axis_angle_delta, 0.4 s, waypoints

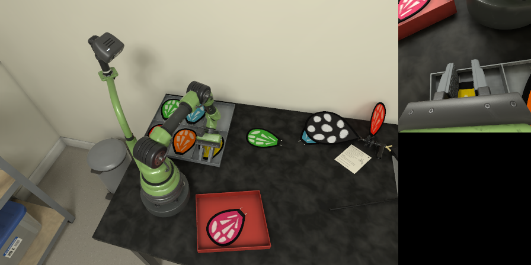R 200 45 24, -59 -59 -56, -71 71 0, 26. Camera -48 -457 868, 27 58 -77, 87 -50 -7

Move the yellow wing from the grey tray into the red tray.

position: 0.0 0.0 4.0; rotation: 0.91 -0.41 0.01 0.3; gripper: 2.0
